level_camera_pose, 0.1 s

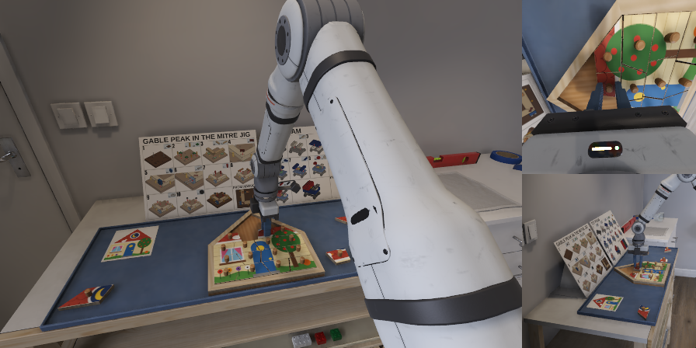R 12 506 594, 0 100 0, 23 0 -97, 21. Camera 548, 0 47 89, 100 1 0
R503627399500600500523500403021

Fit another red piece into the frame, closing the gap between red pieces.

R503624398500600500523500403030
